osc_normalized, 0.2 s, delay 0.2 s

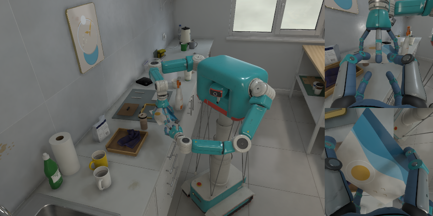R 451 -122 1018, 1 -1 -100, 16 99 -1, 126, tips 0 -97 106, 73 0 122, 0 99 106, -66 0 123. L 469 -14 1019, -18 -98 1, -70 13 71, 53, tips 0 33 123, 34 0 123, 0 -34 123, -34 0 123. Base. Camera 1083 966 1852, -43 -74 -53, -85 53 -5

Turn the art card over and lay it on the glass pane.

[0.000, 0.000, 0.000, 0.000, 0.000, 0.000, -1.00, 0.000, 0.000, 0.000, 0.000, 0.000, 0.000, 0.000, 0.000, 0.000, 0.000, 0.000, 0.000, -0.020, -0.094, 0.002, 0.000, 0.000, 0.000, 0.36, 0.000, -0.016, 0.000, -0.008, 0.000, 0.000, 0.000, 0.007, 0.000, 0.007, 0.000, 0.000, 0.000, 0.000, 0.000]
